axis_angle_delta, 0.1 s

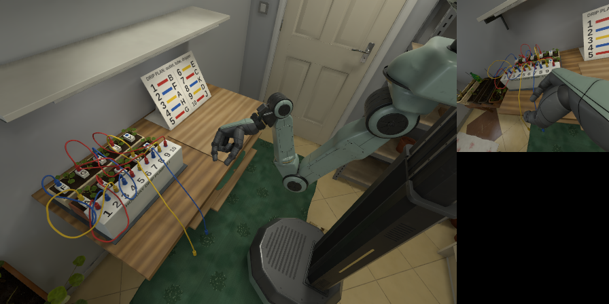R 480 216 1060, -8 80 -60, 97 -7 -22, 14, tips 19 33 149, 21 79 150, 8 52 90, -13 48 80. Base. Camera 268 674 1613, 27 -64 -72, -88 -46 9

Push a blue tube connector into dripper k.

position: -2.8 0.3 -1.8; rotation: 0.48 0.87 0.16 9.0; gripper: 1.4; thumb: 0.0 0.0 0.0; index: 0.0 0.0 0.0; middle: 0.0 0.0 0.0; ring: 0.0 0.0 0.0
base: 0.0 0.0 0.0
